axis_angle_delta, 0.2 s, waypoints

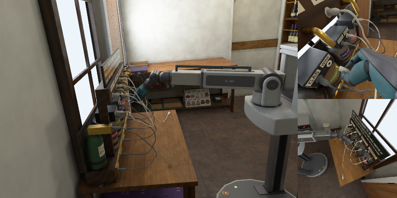R 824 -189 301, 67 36 -65, 17 -93 -33, 0, tips 19 37 121, 16 63 122, 7 33 70, -8 29 64, -17 31 57. Base. Camera 686 1162 798, 2 -94 -34, -100 1 -8

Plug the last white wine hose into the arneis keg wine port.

position: 1.7 0.0 -0.2; rotation: -0.21 -0.95 -0.23 0.1; gripper: 0.1; thumb: 0.0 0.3 -0.1; index: 0.0 -0.5 -0.1; middle: 0.0 0.0 0.0; ring: 0.0 0.0 -0.1; little: 0.1 0.0 0.1
base: 0.0 0.0 0.0
